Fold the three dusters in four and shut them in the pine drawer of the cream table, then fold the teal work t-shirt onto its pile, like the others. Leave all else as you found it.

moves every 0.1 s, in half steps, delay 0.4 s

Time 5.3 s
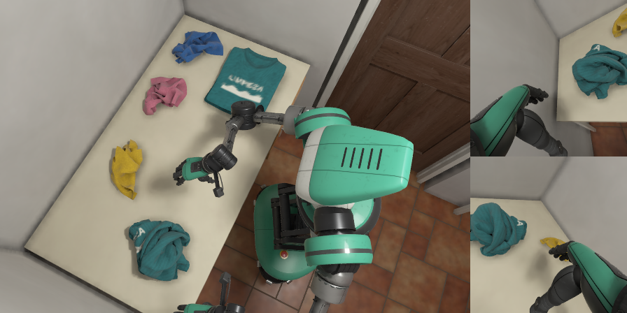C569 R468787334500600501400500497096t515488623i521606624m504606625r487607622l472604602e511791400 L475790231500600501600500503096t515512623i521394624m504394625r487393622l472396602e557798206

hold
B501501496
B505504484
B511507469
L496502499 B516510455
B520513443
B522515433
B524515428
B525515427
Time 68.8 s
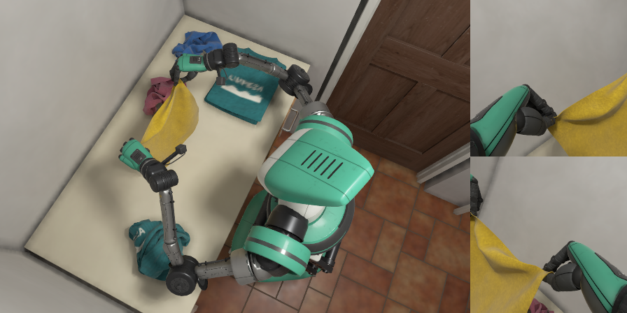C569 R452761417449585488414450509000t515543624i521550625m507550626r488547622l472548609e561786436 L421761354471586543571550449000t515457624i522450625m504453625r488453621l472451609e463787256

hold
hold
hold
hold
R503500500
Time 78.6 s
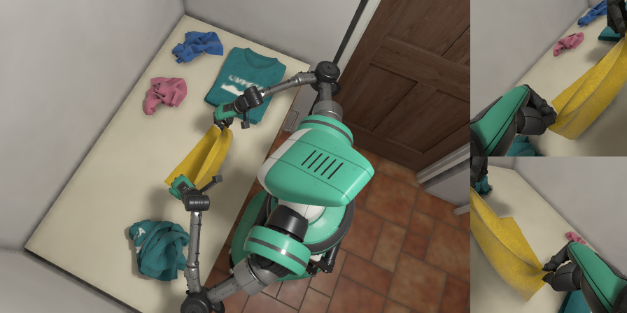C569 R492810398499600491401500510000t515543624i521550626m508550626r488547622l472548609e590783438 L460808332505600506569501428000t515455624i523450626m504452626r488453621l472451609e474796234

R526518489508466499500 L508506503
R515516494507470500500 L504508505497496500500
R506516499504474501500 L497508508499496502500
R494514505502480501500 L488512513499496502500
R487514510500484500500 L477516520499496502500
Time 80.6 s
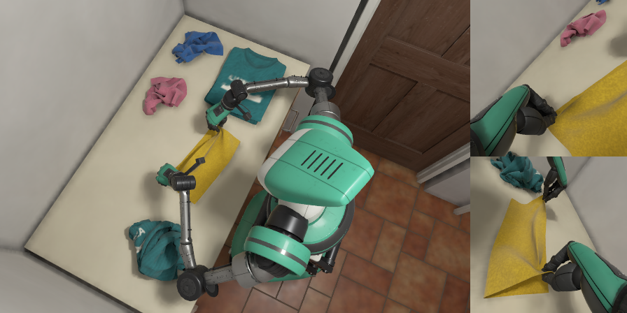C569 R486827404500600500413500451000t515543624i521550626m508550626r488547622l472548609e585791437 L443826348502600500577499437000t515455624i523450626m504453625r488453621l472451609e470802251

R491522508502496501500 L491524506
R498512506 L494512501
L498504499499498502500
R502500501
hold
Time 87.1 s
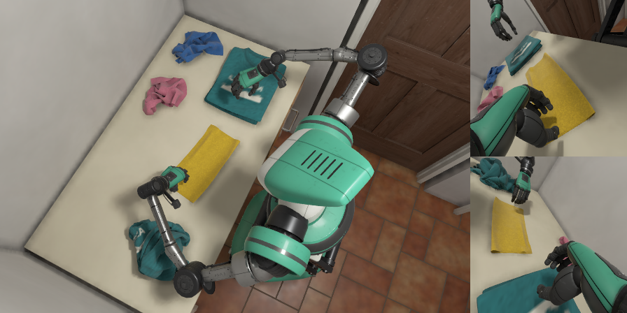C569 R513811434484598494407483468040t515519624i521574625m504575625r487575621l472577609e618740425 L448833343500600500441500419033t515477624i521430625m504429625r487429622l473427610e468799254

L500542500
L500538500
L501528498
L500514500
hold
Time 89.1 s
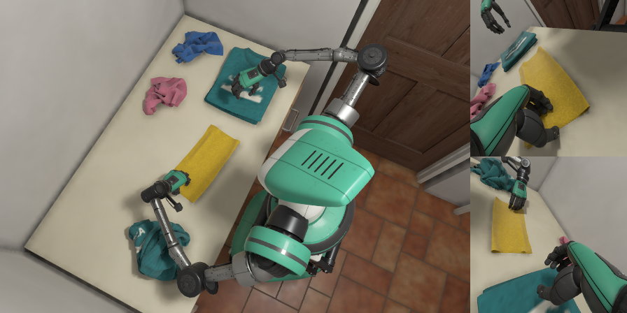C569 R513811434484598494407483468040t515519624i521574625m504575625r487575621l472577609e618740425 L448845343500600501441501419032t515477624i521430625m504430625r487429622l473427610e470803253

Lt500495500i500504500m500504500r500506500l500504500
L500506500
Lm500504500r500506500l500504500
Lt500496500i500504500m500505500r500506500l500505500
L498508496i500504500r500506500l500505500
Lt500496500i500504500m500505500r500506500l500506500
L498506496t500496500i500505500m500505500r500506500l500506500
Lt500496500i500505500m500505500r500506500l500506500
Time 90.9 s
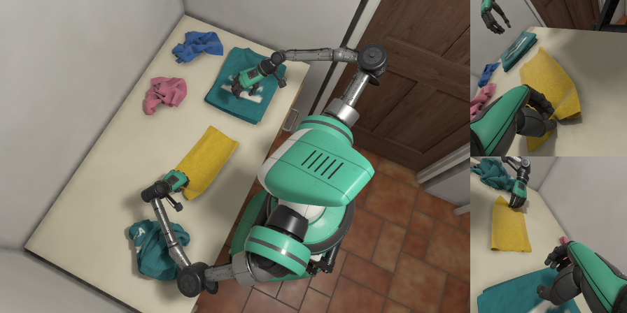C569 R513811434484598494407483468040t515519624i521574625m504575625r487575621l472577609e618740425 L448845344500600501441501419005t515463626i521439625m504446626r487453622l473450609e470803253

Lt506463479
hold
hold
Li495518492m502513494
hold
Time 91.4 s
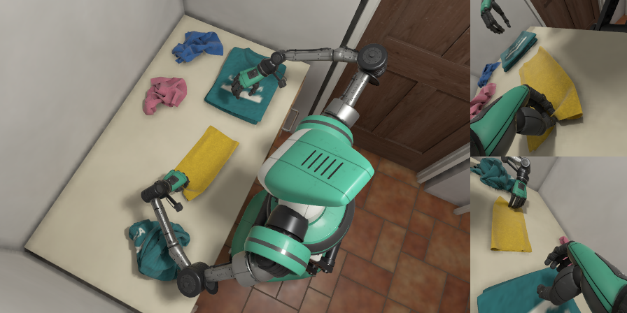C569 R513811435484598494407483468040t515519624i521574625m504575625r487575621l472577609e618740425 L448845344500600501441501419000t515458624i524442625m503446626r487450622l473448609e470803253

L501506498
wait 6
L500492500
L502482501
L504468505
L505456506
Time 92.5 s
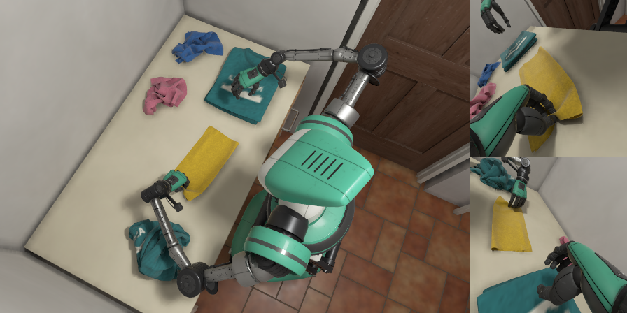C569 R513811434484598494407483468040t515519624i521574625m504575625r487575621l472577609e618740425 L448845343500600500441500419000t517456624i524441625m504447625r487450622l473448609e470803253

L507450510
L510452513
L512454517
L513454520
L516456525
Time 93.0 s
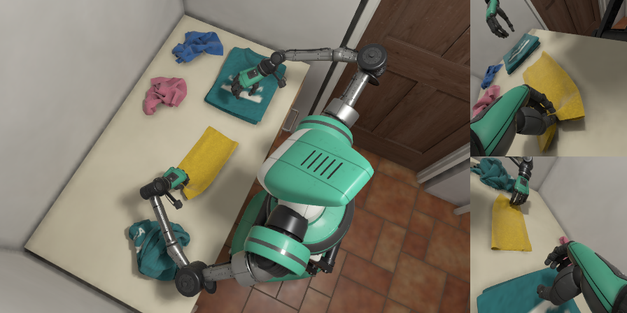C569 R513811435484599494407483468040t515519624i521574625m504575625r487575621l472577609e618740425 L449837344500600500441500419000t517456624i524441625m504447625r487450622l473448609e469801254

L518458529
L523464530
L523468532
L525470534
L525472536
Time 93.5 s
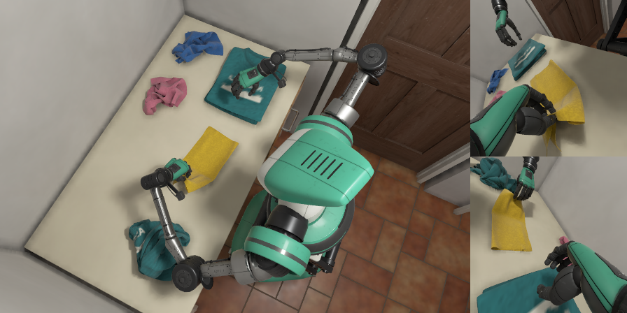C569 R513811435484599494407483468040t515519624i521574625m504575625r487575621l472577609e618740425 L452825350500600500441500419000t517456624i524441625m504447625r487450622l473448609e467798258

L527476538
L527478538
L528484539
L529490542
L529494542e499490532
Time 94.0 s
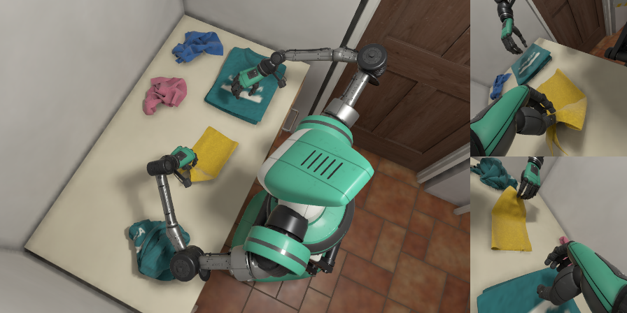C569 R513811434484599494407483468040t515519624i521574625m504575625r487575621l472577609e618740425 L459817359501600500441500419000t517456624i524441625m504447625r487450622l473448609e465796266

L530496540
L530496540
L529498542
L524498535
L518498523
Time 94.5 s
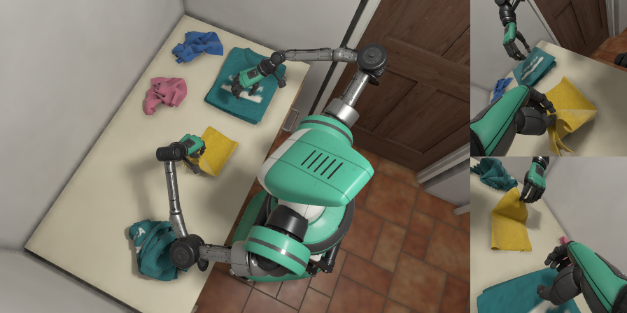C569 R513811435484599494407483468040t515519624i521574625m504575625r487575621l472577609e618740425 L466814369501600500441500419000t517456624i524441625m504447625r487450622l473448609e464794275

L509498512
hold
hold
L501500498
hold
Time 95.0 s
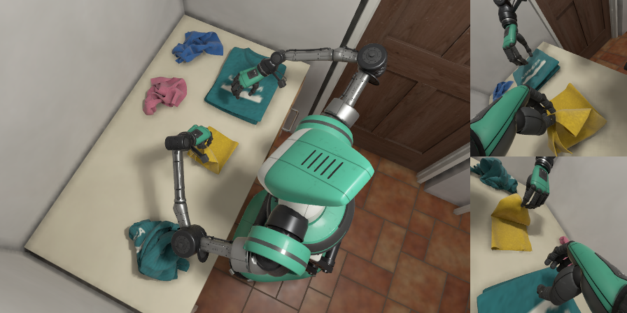C569 R513811435484599494407483468040t515519624i521574625m504575625r487575621l472577609e618740425 L472813378501600500441500419000t517456624i524441625m504447625r487450622l473448609e465793283

hold
hold
hold
hold
hold
hold
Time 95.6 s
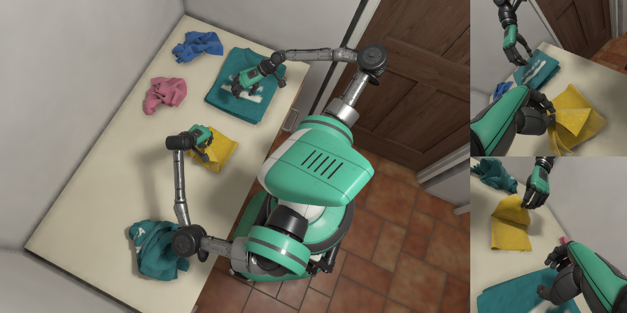C569 R513811435484599494407483468040t515519624i521574625m504575625r487575621l472577609e618740425 L473813379501600500441500419000t517456624i524441625m504447625r487450622l473448609e465793284

L506504509496498505500
L512510521492498507500
L522516534488500509500
L529522542487500510500
L529526544486500512500
L528528543485500514500
L527530540486500512500
L528532539490500510500
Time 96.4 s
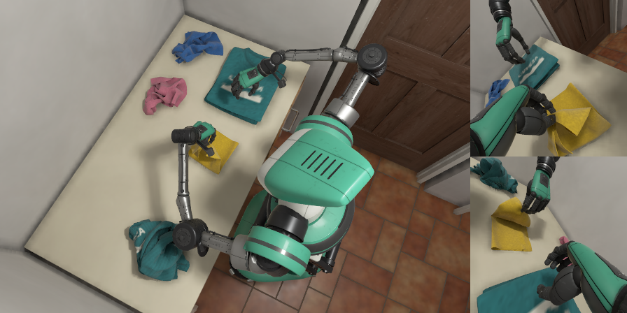C569 R513811434484599494407483468040t515519624i521574625m504575625r487575621l472577609e618740425 L475816382497600495441494419000t517456624i523441625m504447625r487450622l473448609e466792289

L528536536491500508500e519484544
L526538535491500508500e518474543
L523540532490500507500e520472543
L523542530490500507500e523478542
L520546527491500508500e524482538
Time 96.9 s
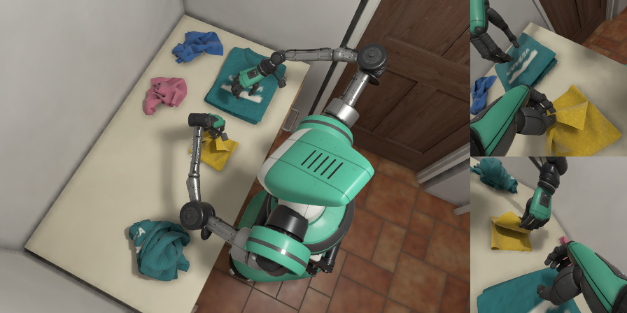C569 R513811435484599494407483468040t515519624i521574625m504575625r487575621l472577609e618740425 L483825394486597481443476421000t517456624i523441625m504448625r487450622l473448609e472789304

L518546523492500507500e526488535
L511538518496500505500e524496528
L510528513498500503500
L506514505
hold
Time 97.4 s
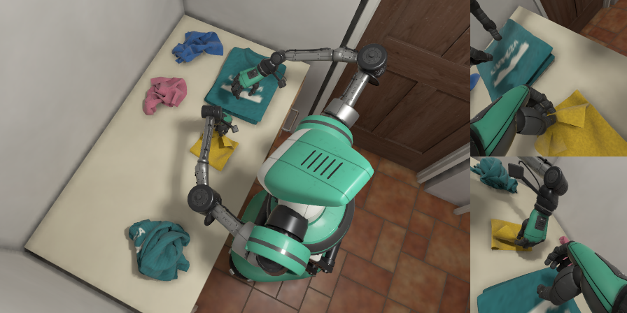C569 R513811435484599494407483468040t515519624i521574625m504575625r487575621l472577609e618740425 L488836402479594471445465424000t517456624i523442625m504448625r487450622l473448609e478782315

L498500499
hold
hold
hold
L500500497
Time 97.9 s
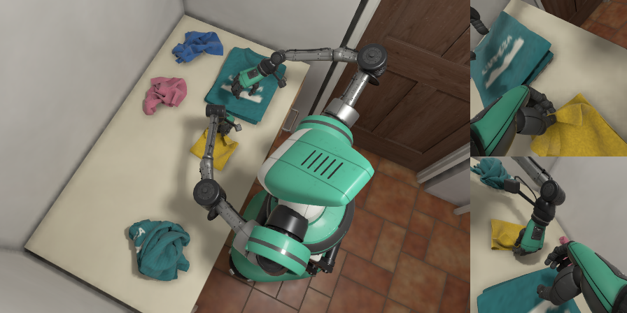C569 R513811435484599494407483468040t515519624i521574625m504575625r487575621l472577609e618740425 L490841404478593469446462425000t517456624i523442625m504448625r487450622l473448609e482782319

L495502494
L493502490
L491502486
L491502486
L493502490
hold
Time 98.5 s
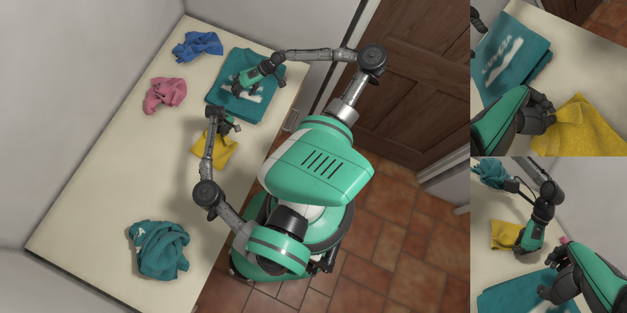C569 R513811435484598494407483468040t515519624i521574625m504575625r487575621l472577609e618740425 L489841404478593470446462425000t517456624i523441625m504448625r487450622l473448609e481782319

hold
hold
hold
Lt503470483i497517492m501509495r500499500l499499500
Lt500489494i497507497m500499498r500492500l499493501
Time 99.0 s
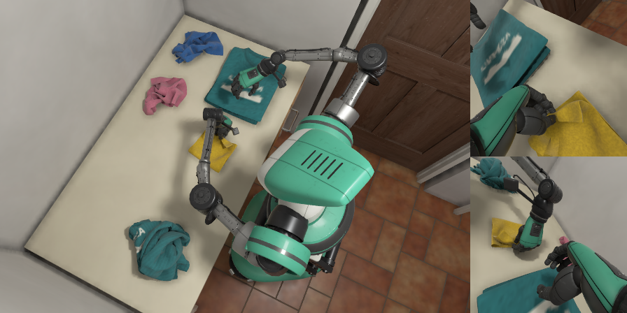C569 R513811434484599494407483468040t515519624i521574625m504575625r487575621l472577609e618740425 L487842401478593470446462425000t517456624i523441625m504448625r487450622l473448609e479783316

Lt499511500i498495500m500488500r500487500l499487501
Lt498519501i498491500m500485500r500484500l501488500
Lt498521502i499490501m500486501l501490499
Lt499512501i499494500m500494500l501493499
Lt500503500i500499500m500499500
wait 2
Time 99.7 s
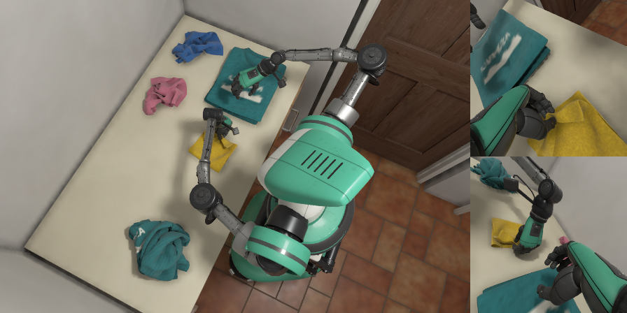C569 R513811435484599494407483468040t515519624i521574625m504575625r487575621l472577609e618740425 L487842401478593470446462425012t516464623i521437625m504437625r487437622l472436610e479783316

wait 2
L500496500
L502488501502500497500
L500478503506500495500
L500468503510502493500e482484484
L500460500513502490500e474476478
L498458496514500488500e472480471
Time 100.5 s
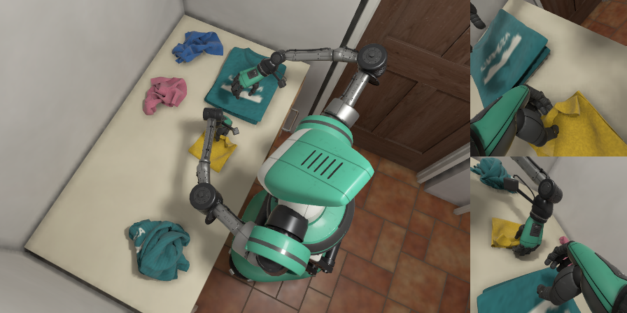C569 R513811435484599494407483468040t515519624i521574625m504575625r487575621l472577609e618740425 L487842401478593470446462425028t515475624i521432625m504431625r487432622l473429609e479783316

L495458494517500488500e471486466
L490458487517500488500e471492458
L484462481517500488500e470492453
L484472481514500488500e476496459
L486480485509500492500
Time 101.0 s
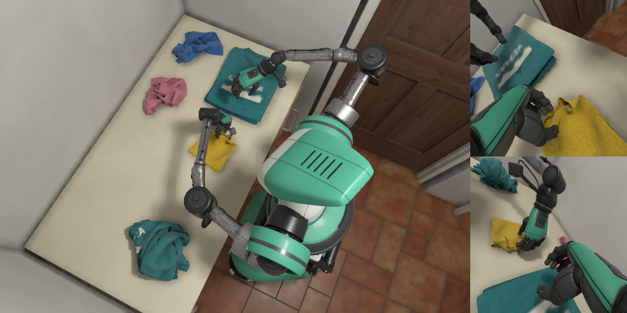C569 R513811435484598494407483468040t515519624i521574625m504575625r487575621l472577609e618741425 L488833402484596479443474422028t515475624i521432625m504431625r487432622l473429609e474779312

L494490491504500495500
hold
L500500500
hold
L498498496
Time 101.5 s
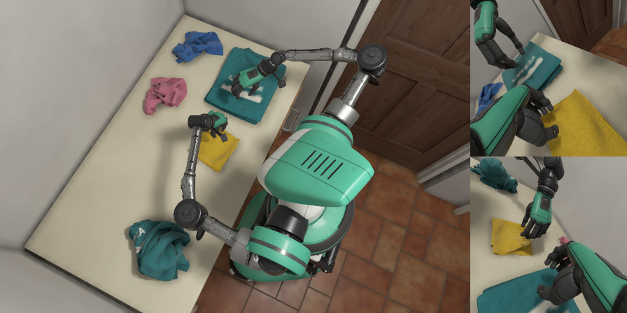C569 R513811434484599494407483468040t515519624i521574625m504575625r487575621l472577609e618740425 L485825398494600492441490420028t515475624i521432625m504431625r487432622l473429609e467778301

L492490484501496498500
L482478467504490498500
L472464444504486498500
L464456428504482498500
L459456422505482496500
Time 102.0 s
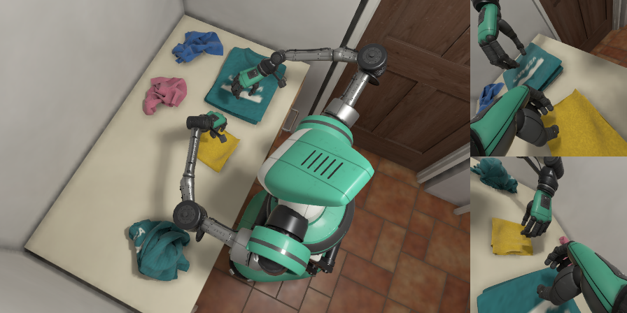C569 R513811435484599494407483468040t515519624i521574625m504575625r487575621l472577609e618740425 L484824398495600493441491420028t515475624i521432625m504431625r487432622l473429609e467778300

L459458422505482496500e481484406
L460462420505480496500
L458464419505480496500
L458472416502478497500
L457476418500476497500
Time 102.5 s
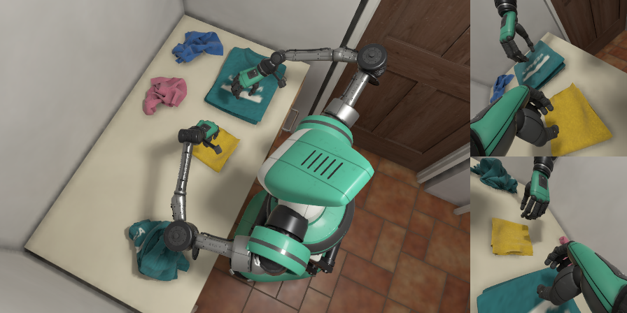C569 R513811435484598494407483468040t515519624i521574625m504575625r487575621l472577609e618740425 L478816385497600496451495413028t515475624i521432625m504431625r487432622l473429609e460776282

L457478418498476499500e512484414
L457478418498474499500
L455480416498474499500
L455482416498474499500
L455482416498474499500
